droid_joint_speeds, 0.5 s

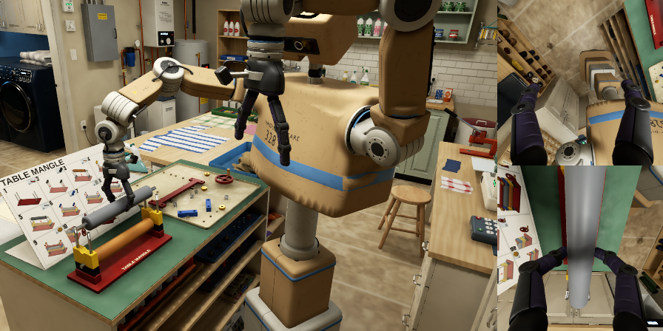R joints 105 17 -129 64 -64 28 19, 496 -272 192, 0 0 -100, -50 87 0, 35, tips 0 -25 145, 0 27 146. L joints 166 10 -141 91 -69 72 -121, 340 232 520, 0 0 -100, 0 -100 0, 126, tips 0 75 146, 0 -74 147. Torso joints 686. Base. Camera 684 733 725, -50 -78 -38, -85 53 4

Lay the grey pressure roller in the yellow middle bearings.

[-0.37, -0.06, 0.12, -0.30, 0.04, -0.18, -0.15, 0.84, 0.000, 0.000, 0.000, 0.000, 0.000, 0.000, 0.00, 0.00, 0.00, 0.00, 0.00, 0.00, 0.00, 0.00, 0.000, 0.000, 0.000, 0.000, 0.000, 0.000, 0.001, 0.000, 0.000, 0.000]
